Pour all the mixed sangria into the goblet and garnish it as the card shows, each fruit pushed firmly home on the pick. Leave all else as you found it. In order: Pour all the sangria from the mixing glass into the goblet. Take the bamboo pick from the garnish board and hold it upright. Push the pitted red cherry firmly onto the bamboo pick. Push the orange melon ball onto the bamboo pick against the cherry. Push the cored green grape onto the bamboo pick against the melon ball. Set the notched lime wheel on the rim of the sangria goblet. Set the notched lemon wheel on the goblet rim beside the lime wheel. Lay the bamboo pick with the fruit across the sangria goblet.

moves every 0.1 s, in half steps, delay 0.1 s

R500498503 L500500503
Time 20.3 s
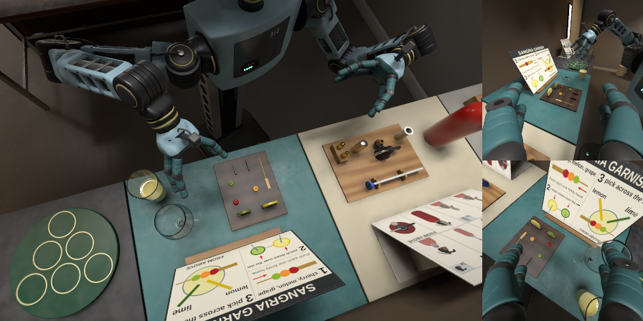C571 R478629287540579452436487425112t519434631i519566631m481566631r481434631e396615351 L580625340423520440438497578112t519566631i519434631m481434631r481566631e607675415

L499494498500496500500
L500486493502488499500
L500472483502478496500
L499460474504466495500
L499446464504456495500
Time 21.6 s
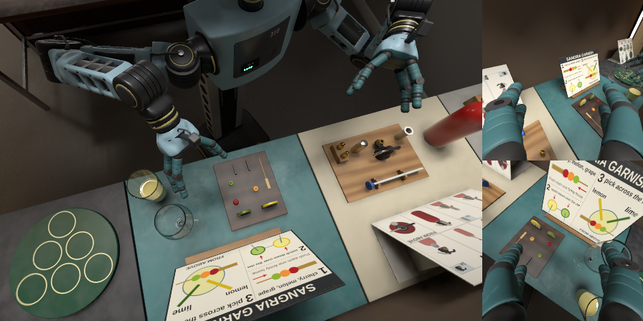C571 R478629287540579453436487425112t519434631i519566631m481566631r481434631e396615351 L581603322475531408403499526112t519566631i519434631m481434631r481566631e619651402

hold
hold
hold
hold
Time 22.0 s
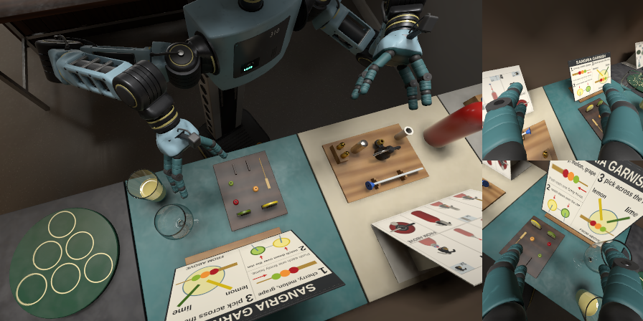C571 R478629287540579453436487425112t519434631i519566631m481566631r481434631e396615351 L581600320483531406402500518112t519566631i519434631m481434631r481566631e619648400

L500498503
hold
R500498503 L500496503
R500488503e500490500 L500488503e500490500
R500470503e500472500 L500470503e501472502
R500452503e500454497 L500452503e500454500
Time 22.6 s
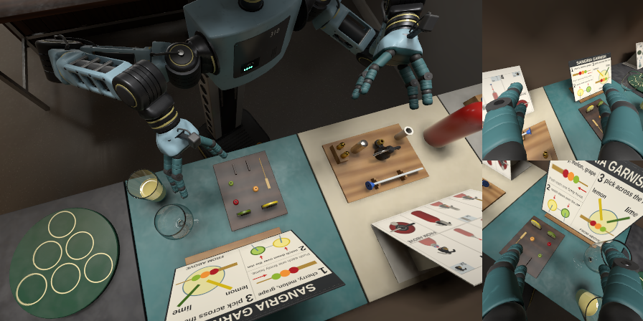C571 R478629287540579453436487425112t519434631i519566631m481566631r481434631e396614351 L581599320483531406402500518112t519566631i519434631m481434631r481566631e619646399

R501440504e500444497 L501440504e500442500
R501438504e500440497 L501440504e500442500
R501448502e500444500 L501448504e500450503
R501466502e501462502 L500466503e500466503
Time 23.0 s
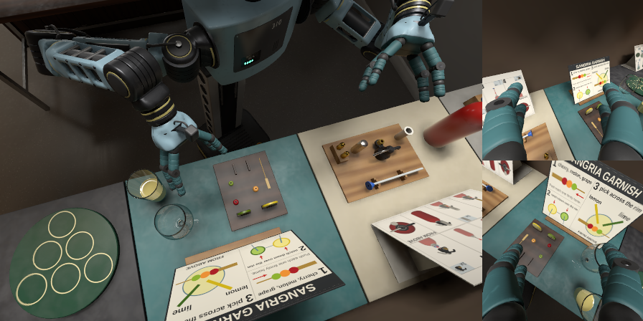C571 R478620287540579453436487425112t519434631i519566631m481566631r481434631e396605351 L581590320483531406402500518112t519566631i519434631m481434631r481566631e619637399

hold
hold
R500496503
hold
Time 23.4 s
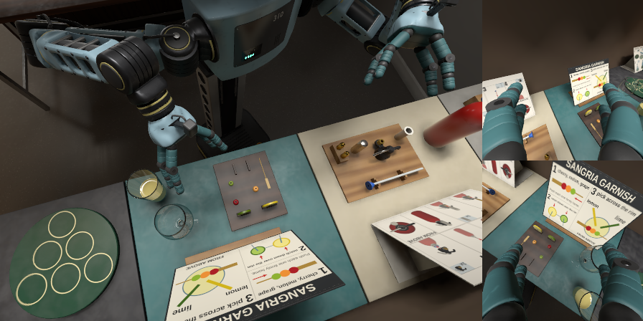C571 R478617287540579453436487425112t519434631i519566631m481566631r481434631e396602351 L581588320483531406402500518112t519566631i519434631m481434631r481566631e619635400

hold
B500500499
B500500493
B499499483
L500498503 B498499472
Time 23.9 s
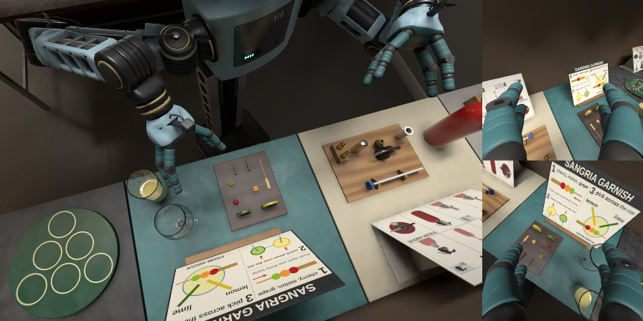C571 R475617287538579452434487426112t519434631i519566631m481566631r481434631e395602353 L579588318481531407402500520112t519566631i519434631m481434631r481566631e619635397

B498499463
B498499454
B498498446
B497498438
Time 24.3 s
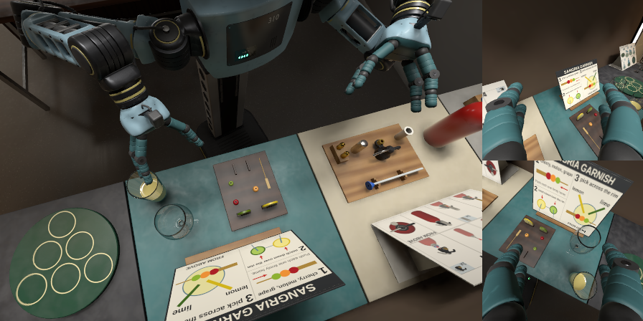C571 R458617292532579447425487435112t519434631i519566631m481566631r481434631e387602368 L566587310469531410405500533112t519566631i519434631m481434631r481566631e615635382

B497498432
B496498426
B496497422
B496497420
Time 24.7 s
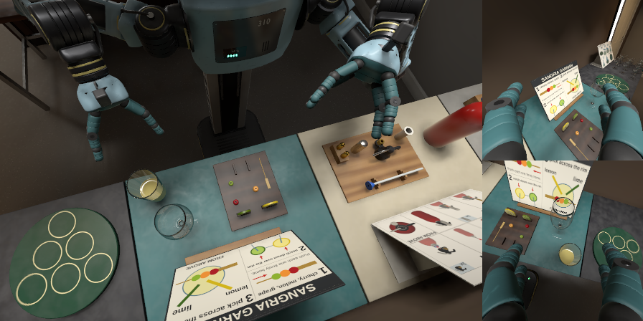C571 R433617305520579441413487453112t519434631i519566631m481566631r481434631e380602394 L541587299451531419415500552112t519566631i519434631m481434631r481566631e605635359

B496498418
B496498418
B496498419
B496497421
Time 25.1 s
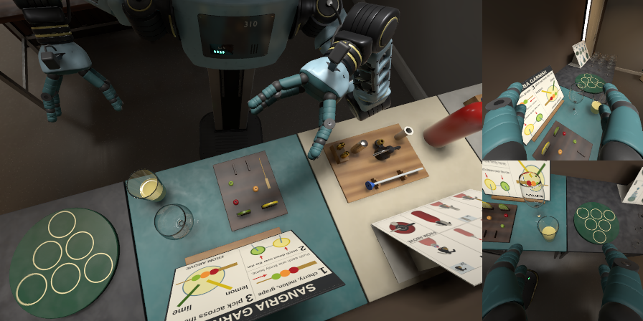C571 R408617325505579438404487475112t519434631i519566631m481566631r481434631e378602425 L512587293433531433430500571112t519566631i519434631m481434631r481566631e589635336

B496497424
B496498430
B497498436
B497498443
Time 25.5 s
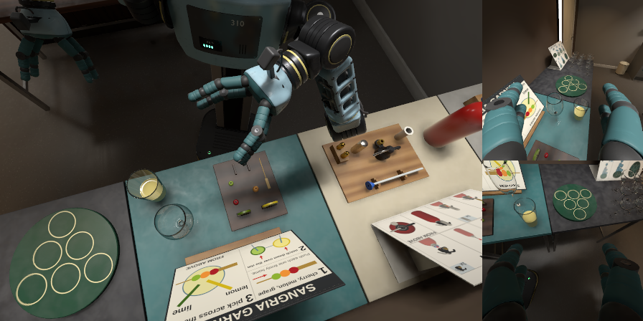C571 R391617348492579439401487496112t519434631i519566631m481566631r481434631e383602451 L486587295420531449446500584112t519566631i519434631m481434631r481566631e570635321

B498499451
B498499459
B499499469
B499499479
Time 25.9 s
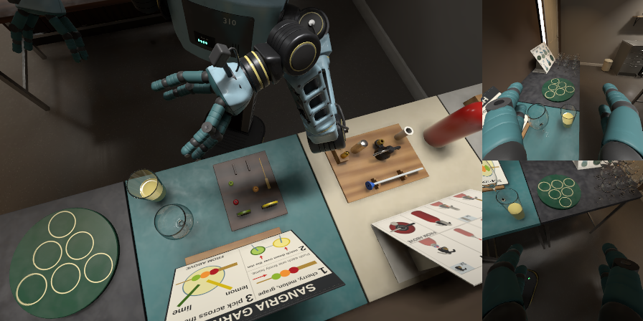C571 R384617362485579440401487508112t519434631i519566631m481566631r481434631e388602466 L471587298414531459457500590112t519566631i519434631m481434631r481566631e558635313

B499500489
hold
hold
hold
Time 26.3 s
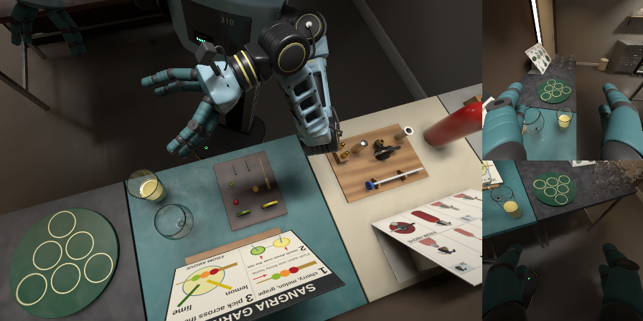C571 R383617365483579440401487510112t519434631i519566631m481566631r481434631e389602468 L469587299413531461459500591112t519566631i519434631m481434631r481566631e556635312

hold
hold
hold
hold
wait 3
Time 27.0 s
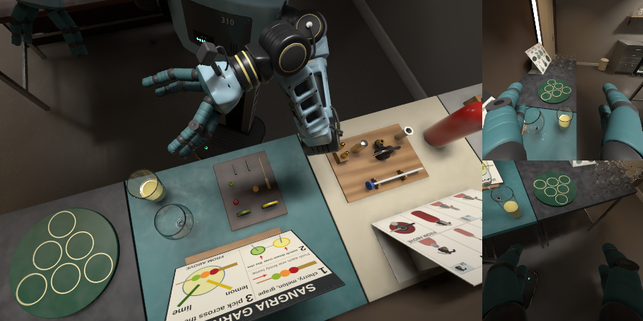C571 R383617365483579441401487510112t519434631i519566631m481566631r481434631e389602468 L469587298413531461459500591112t519566631i519434631m481434631r481566631e556635312

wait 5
R504500499t500501500i500499500m500499500r500501500 L504502502t500499500i500501500m500501500r500499500
R516504484496494498500t500503501i500495502m500495502r500505502 L512514504506494498500t500488500i500512500m500512500r500488500
R528512463489486495500t500509503i500485504m500485504r500515504 L523530506513488494500
R544522437481478491500t500503501i500495502m500495502r500505502 L539554507522478489500t500489500i500511500m500511500r500489500
R557532418475472488500t500508502i500488503m500488503r500512503 L553576509531470485500t500489500i500511500m500511500r500489500
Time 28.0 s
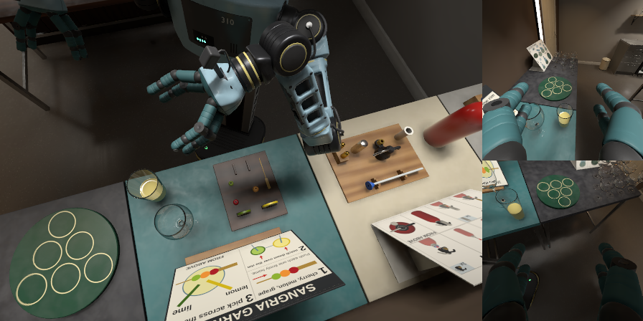C571 R386618360488576437401489505101t519440633i519557634m481557634r481443634e387603466 L472591299416535458454496589093t519554631i519445631m481445631r481555631e558636313

R564542403471466486500t500496498i500507497m500507497r500493497 L564596511539462480500t500489497i500511499m500511499r500489499
R570550397470464485500 L572610513545456478500t500489493i500511495m500511495r500489495
R571560396468464486500 L578618514549452475500t500486485i500511488m500511488r500489488e577490522
R572570401468464486500 L581620514550452474500t500485483i500517482m500517482r500483482e590478527
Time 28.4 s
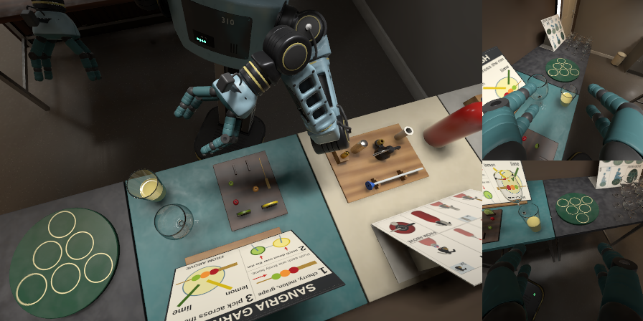C571 R396626344506566425401496488109t519437631i519562632m481562632r481438632e380604459 L482608300431554451435484574065t519539624i519458627m481458627r481542627e566638316

R571578406469466487500 L582622513550450474500t500487486i500514484m500514484r500486484e598466531
R569586410471468486500 L582622513550452474500t500491491i500511488m500511488r500489488e590464537
R562594415472470488500 L581624511550450474500t500491496i500509493m500509493r500491493e581468538
R558604420475472488500 L581624511552452473500t500490498i500508496m500509496r500491496
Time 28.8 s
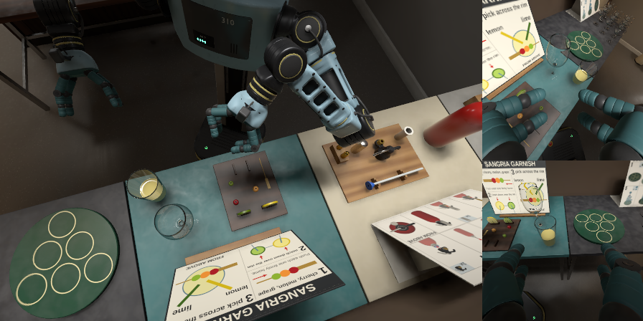C571 R407638328525553419404500471111t519436631i519564631m481564631r481436631e373608447 L495628302453574453416477549035t519524610i519473611m481473611r481527611e581633321

R553612426476472490500 L583624510552452473500t500490499i500510498m500510498r500490498
R551616430479474491500 L581622511550452474500t500495500i500507499m500507499r500493499
R549614434479476491500 L580620512549452475500t500497500i500505500m500505500r500495500
R547612438480478492500 L579618511547454477500t500499500i500502499m500502499r500498499
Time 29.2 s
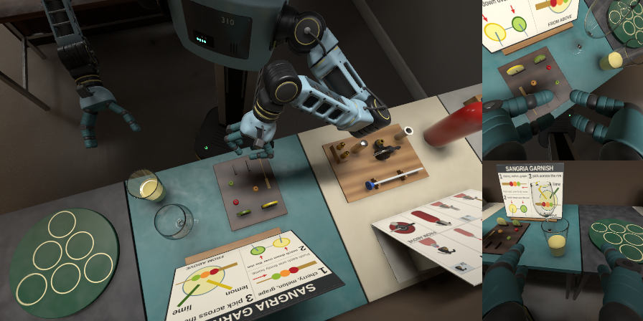C571 R415656316540541418410501457111t519436631i519564631m481564631r481436631e368618432 L508648303474591466404480518017t519516609i519482609m481483609r481517609e590633328

R544610437483482493500 L579618511549454475500i500502500m500502500r500498500
R543606436484484494500 L577618509549454475500t500497498i500505497m500505497r500495497
R536594440489488495500 L573620510545456478500t500499500i500502500m500502500r500498500
R529576450492494496500 L565620508539462480500
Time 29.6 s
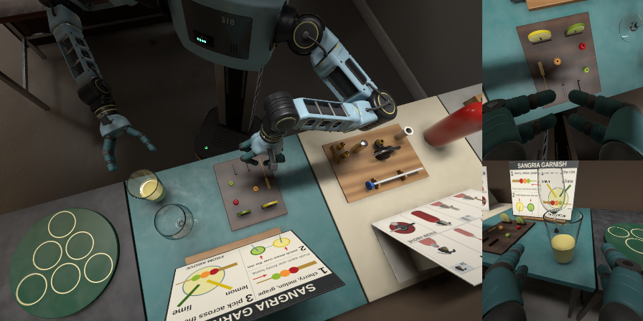C571 R423672306550533420415500447111t519436631i519564631m481564631r481436631e369634419 L520667305492599488401491490012t519513608i519486608m481486608r481514608e595634333

R519548467 L547608508527472486500t500501501
R511526485 L529590506515484490500
L515560504507492495500
L505534504
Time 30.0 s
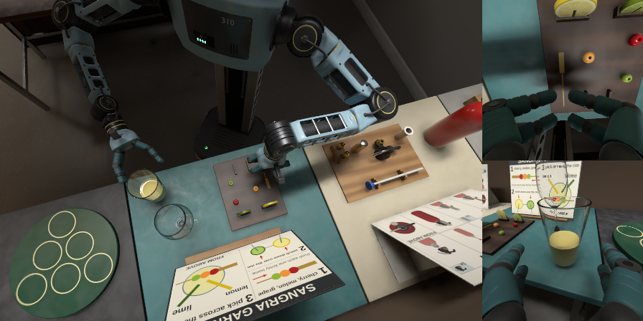C571 R425678301551531419415500447111t519436631i519564631m481564631r481436631e372641416 L526683306500600500403500477013t519514609i519485609m481485609r481515609e596636336

hold
hold
hold
hold
hold
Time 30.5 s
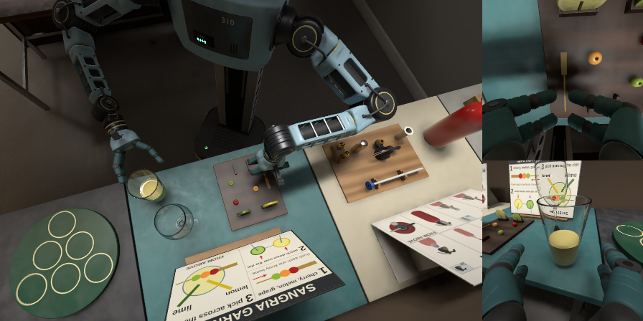C571 R425678301550531419415500447111t519436631i519564631m481564631r481436631e372641416 L526685306500600500403500477013t519514609i519485609m481485609r481515609e596636336

hold
hold
R500498503 L501498502
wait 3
R512502482t500505500i500495500m500495500r500505500 L500498503
R524508461
R535512441i500495500m500495500r500505500
R539512434t500504500i500495500m500495500r500505500 L501500502
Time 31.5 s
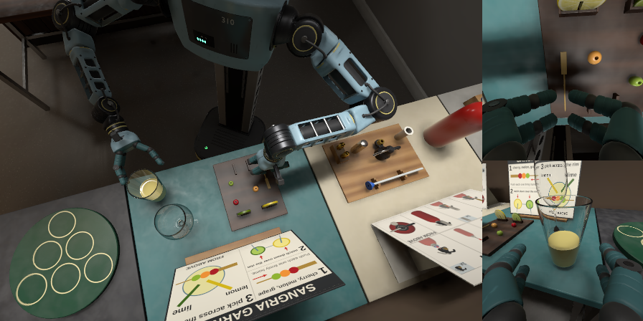C571 R427679298551531419415500447103t519441631i519560631m481560631r481440631e373642410 L526684306500600500403500477013t519514609i519485609m481485609r481515609e596636336

R538510436t500504500i500495500m500495500r500505500e513490418
R534506447t500504500i500496500m500496500r500504500
R522502465t500504500i500496500m500496500r500504500
Rt500504500i500496500m500496500r500504500
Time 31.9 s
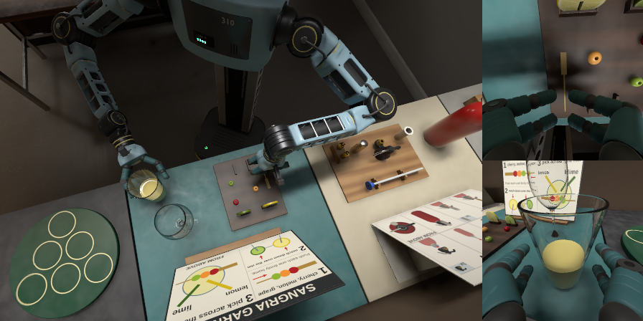C571 R433681288551530419415501447093t519445631i519554631m481554631r481446631e375641399 L526685306500600500403500477013t519514609i519485609m481485609r481515609e597636336

Rt500504500i500496500m500496500r500504500
Rt500504500i500496500m500496500r500504500
Rt500504500i500496500m500496500r500504500
Rt500504500i500496500m500496500r500504500
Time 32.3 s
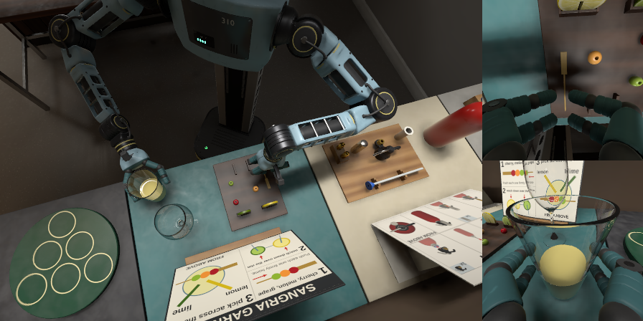C571 R434681287551531419415500447084t519450631i519550631m481550631r481450631e375640397 L526685306500600500403500477013t519514609i519485609m481485609r481515609e597636336

Rt500504500i500496500m500496500r500504500
Rt500504500i500496500m500496500r500505500
Rt500504500i500495500m500495500r500505500
Rt500504500r500505500
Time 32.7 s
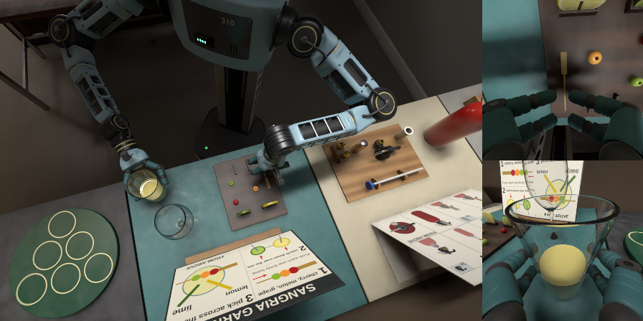C571 R434681286551531419415500447075t519455631i519546631m481546631r481455631e375640397 L526685306500600500403500477013t519514609i519485609m481485609r481515609e597636336

Rt500504500i500495500m500495500r500505500
Rt500499500i500501500m500495500r500505500
Rt500499500i500501500r500505500
R501496502t500506500i500491500m500492500r500508500
R503480500t500518498i500474497m500475496r500525496e491466487
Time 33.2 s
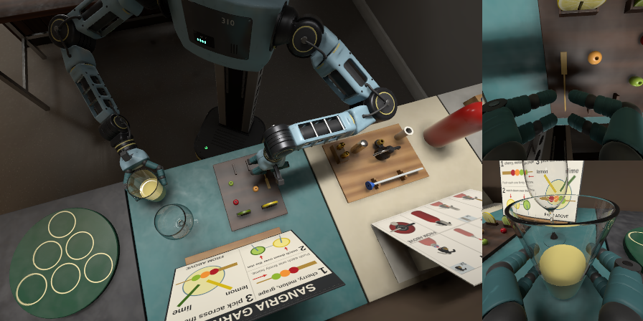C571 R434681286551531419415500447071t519457631i519544631m481542631r481459631e375640397 L526685306500600500403500477013t519514609i519485609m481485609r481515609e597636336

R504460499t500528495i500459491m500460490r500540490e485426472
R504436495500500503500t500529494i500456488m500456487r500543487e482392464
R500422490499500506500e488378459
R497412478498500511500
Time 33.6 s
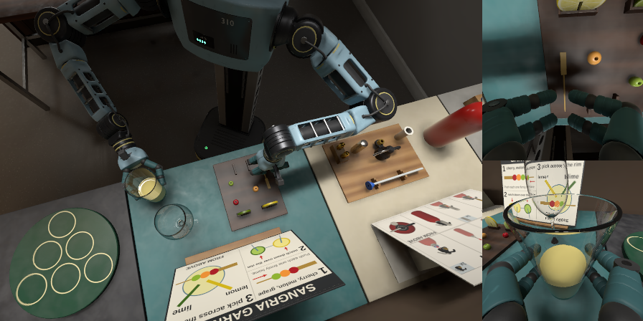C571 R434674285550531419415500447066t519460631i519542631m481540631r481461631e373627392 L526685306500600500403500477013t519514609i519485609m481485609r481515609e597636336

R494408463499500516500
R491406445499500523500
R490408431500500527500
R490408424499500530500
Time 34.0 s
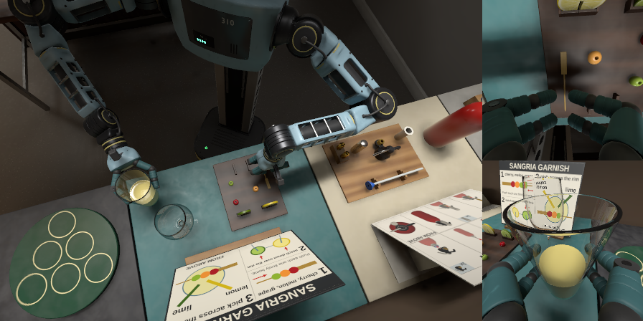C571 R433660278548536420416491446066t519460631i519542631m481540631r481461631e375608384 L526685306500600500403500477013t519514609i519485609m481485609r481515609e597636336

R490410419497502531500
R490412424499502530500
R492420430498502528500
R494432443499502523500
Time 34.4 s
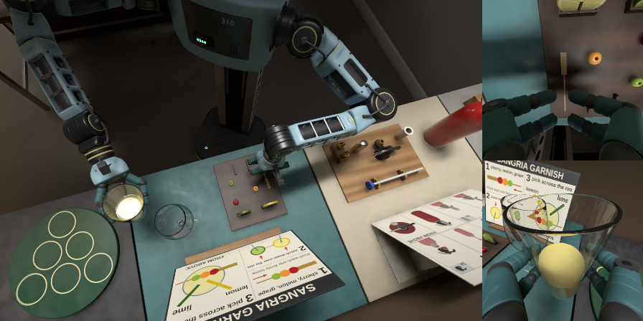C571 R431648265541543419419477447066t519460631i519542631m481540631r481461631e384595376 L526685306500600500403500477013t519514609i519485609m481485609r481515609e597636336

R496446456498500518500
R496464473
hold
hold
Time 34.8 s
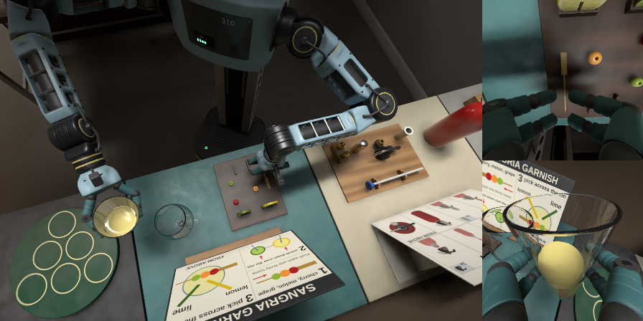C571 R431641259538546419421471447066t519460631i519542631m481540631r481461631e388592373 L526685306500600500403500477013t519514609i519485609m481485609r481515609e597636336

hold
hold
hold
hold
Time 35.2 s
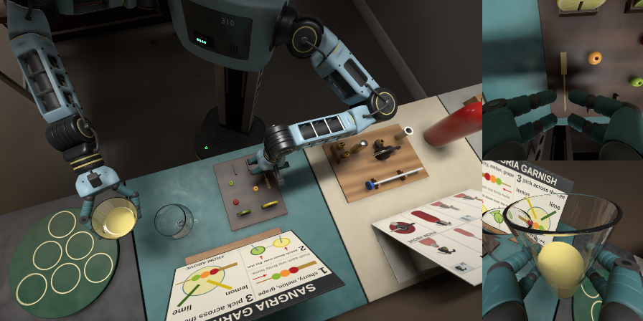C571 R431641259538545419421471447066t519460631i519542631m481540631r481461631e388592373 L526685306500600500403500477013t519514609i519485609m481485609r481515609e597636336

hold
R502496506
hold
hold
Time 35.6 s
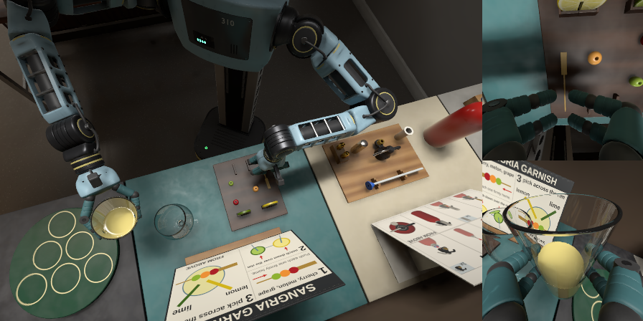C571 R431641259538545419421471447066t519460631i519542631m481540631r481461631e388592373 L526685306500600500403500477013t519514609i519485609m481485609r481515609e597636336

hold
R504494502499500506500
R504494499499500513500
R507490500499500523500
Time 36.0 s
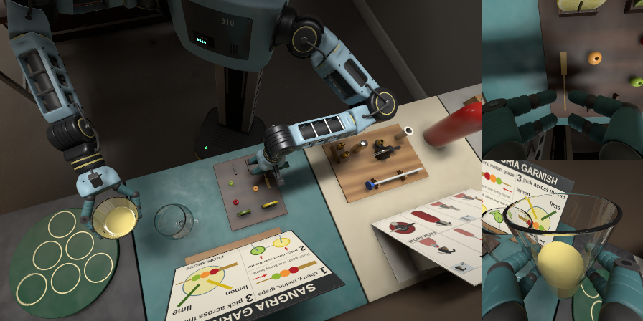C571 R431641259537546419421469447066t519460631i519542631m481540631r481461631e389590373 L526685306500600500403500477013t519514609i519485609m481485609r481515609e597636336

R508486501497500531500
R511480505498500538500
R511476505497500541500
R507478507499500537500e577436492
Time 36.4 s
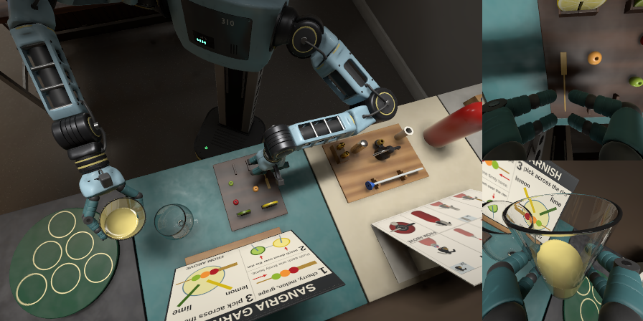C571 R433640258528551419429455447066t519460631i519542631m481540631r481461631e399579371 L526685306500600500403500477013t519514609i519485609m481485609r481515609e597636336

R503482505499502533500e555460495
R501486504499502530500e537478496
R501488504498502528500e522488497
R505486504496502532500e512496496
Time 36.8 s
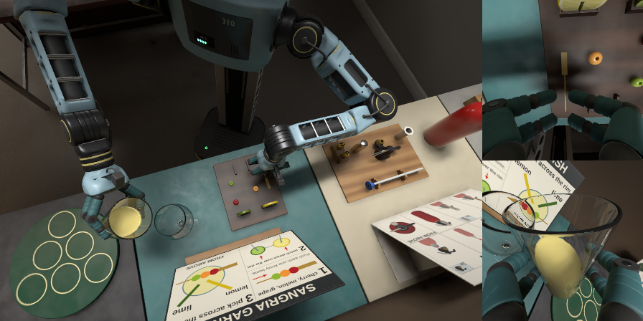C571 R433638258519555419437443447066t519460631i519542631m481540631r481461631e407573371 L527685306500600500403500477013t519514609i519485609m481485609r481515609e597636336

R506484505496502537500e505500497
R506484505496500537500e503504493
R506484505498500536500e505504494
R505486507497500531500e507502493
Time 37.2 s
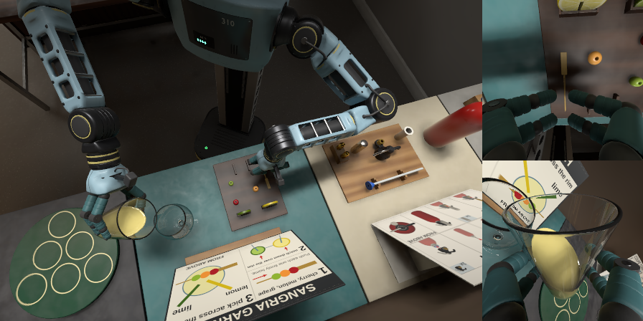C571 R434636258508557418449431448066t519460631i519541631m481540631r481461631e408573370 L527685306500600500403500477013t519514609i519485609m481485609r481515609e597636336

R505488507498500528500e508502494
R503488505497500524500e507502493
R503488505499500520500e505504494
R502488506498500518500e504504495
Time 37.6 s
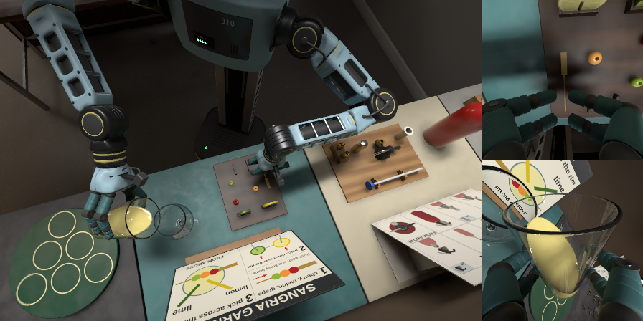C571 R434634258499556417460424449066t519460631i519541631m481540631r481461631e409573370 L527685306500600500403500477013t519514609i519485609m481485609r481515609e597636336

R501488504500500517500e501506494
R501488504499500516500e501506494
R501488504499500516500e501506494
R502488506499500516500e501506494
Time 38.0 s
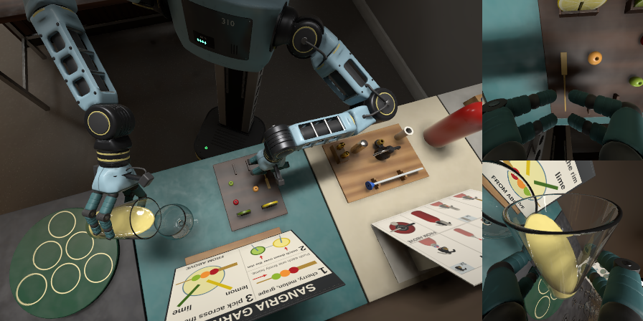C571 R434633258494556417467421449066t519460631i519541631m481540631r481461631e409574369 L527685306500600500403500477013t519514609i519485609m481485609r481515609e597636336

R502488506499500516500e503506493
R502488506499500516500e503506493
R503488505499500516500e503506493
R503488505499500516500t500530493i500455486m500456485r500544485e501508492
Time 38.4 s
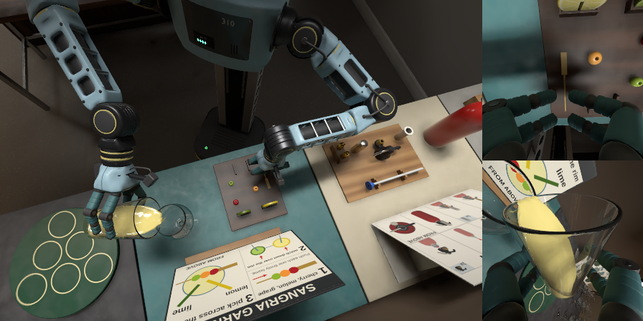C571 R435632258490555417473418449066t519460631i519541631m481540631r481461631e409574369 L527685306500600500403500477013t519514609i519485609m481485609r481515609e597636336

R503490505499500516500e503508490
R503490505499500516500e504508492
R503488505499500516500e504508492
R503486505499500516500e504508492
